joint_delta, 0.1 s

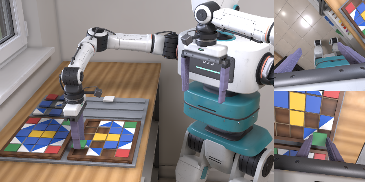R joints 102 45 -108 82 100 -82 -91, 532 -286 60, -1 0 -100, 80 59 0, 47. L joints 129 29 -86 113 -49 97 -92, 295 79 283, 0 0 -100, 0 -100 0, 128. Torso joints 352. Base. Camera 1230 681 787, -66 -63 -41, -68 73 -2

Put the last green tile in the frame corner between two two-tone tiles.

R489479504486497508508495 L500500500500500500500500
